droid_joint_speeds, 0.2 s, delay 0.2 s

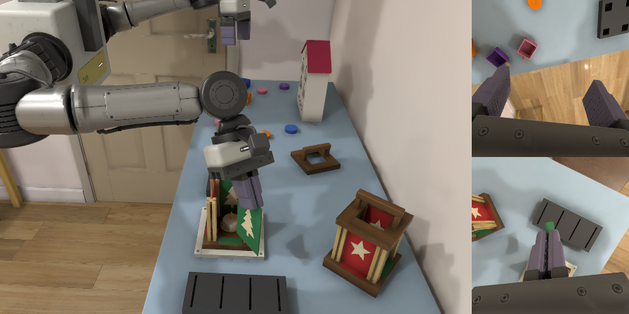R joints 114 67 -112 80 -110 80 68, 580 -606 230, 29 -42 -86, -81 -58 1, 2. L joints 103 16 -76 85 100 -100 -129, 529 -1 323, 6 -13 -99, -36 -93 10, 94. Torso joints 502. Base. Camera 571 -1062 617, -3 83 -55, 100 5 1

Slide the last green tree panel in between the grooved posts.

[0.16, 0.17, -0.05, 0.42, 0.16, -0.15, -0.42, 1.00, -0.02, 0.01, -0.01, 0.02, -0.01, 0.01, 0.01, 0.00, 0.011, 0.000, 0.000, 0.00]
